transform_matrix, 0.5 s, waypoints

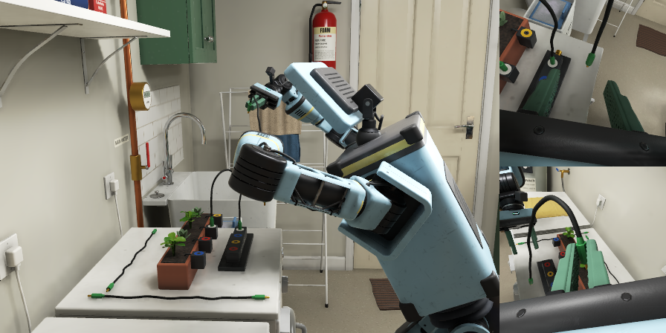R 544 -192 1303, 22 94 -26, 91 -10 40, 11. L 435 31 1085, 30 -72 -62, -92 -39 1, 55. Base. Camera -22 1327 1447, 35 -91 -22, -94 -35 -2
right matrix: -0.350 0.911 0.217 0.544 0.325 -0.099 0.941 -0.192 0.879 0.399 -0.261 1.303; gripper: 0.011
left matrix: 0.250 -0.922 0.296 0.435 -0.571 -0.387 -0.723 0.031 0.782 0.012 -0.624 1.085; gripper: 0.055
base: 0.000 0.000 0.000

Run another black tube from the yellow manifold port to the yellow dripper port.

right matrix: -0.349 0.912 0.217 0.544 0.324 -0.100 0.941 -0.192 0.879 0.399 -0.260 1.304; gripper: 0.000
left matrix: 0.257 -0.920 0.295 0.438 -0.590 -0.391 -0.707 -0.006 0.766 0.008 -0.643 1.048
